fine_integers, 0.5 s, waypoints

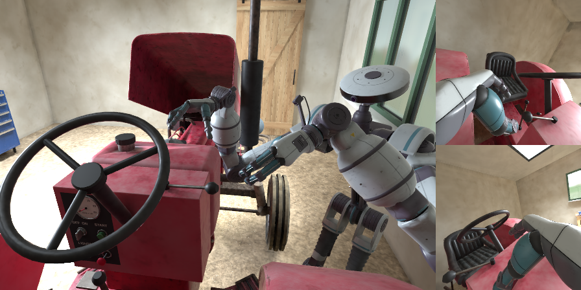R 741 -283 143, 56 59 -58, 83 -41 39, 119, tips 21 -14 152, 30 130 154, 6 130 155. L 757 53 132, 45 -61 -65, -85 -52 -9, 61, tips 21 -17 153, 30 -98 155, 6 -99 154. Camera 1223 530 488, -55 -74 -40, -80 59 0
74136,-28338,14323,-21250,-16215,-13612,11900,2127,-1354,15192,2996,12956,15361,573,13025,15452,75661,5304,13170,22353,-13055,10867,6104,2147,-1727,15313,2974,-9836,15492,597,-9908,15447

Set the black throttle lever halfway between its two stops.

74158,-28338,14275,-21231,-16213,-13609,11900,2124,-1353,15192,2996,12954,15362,572,13022,15453,80070,-157,9354,23382,-12933,9724,6145,2153,-1817,15314,2974,-9694,15493,597,-9807,15449
